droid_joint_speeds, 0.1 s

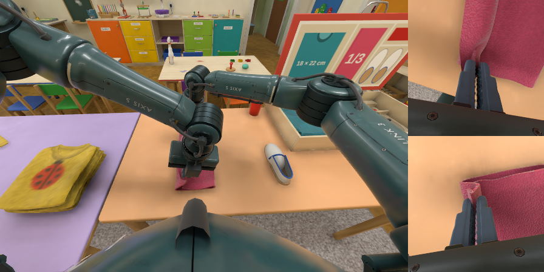R joints 89 10 -93 72 -90 71 -118, 539 42 65, 11 24 -96, 1 -97 -24, 4. L joints 113 7 -114 115 -80 78 -79, 336 33 72, 12 24 -96, 1 -97 -24, 5. Torso joints 256. Base. Head -3 45. Camera 110 -4 446, 71 -4 -71, -5 -100 0

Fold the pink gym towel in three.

[-0.15, 0.30, 0.05, 0.19, 0.03, -0.20, -0.11, 1.00, -0.12, -0.41, -0.02, -0.38, 0.06, 0.14, 0.00, 0.94, 0.000, 0.000, 0.000, 0.00, 0.00, 0.00]
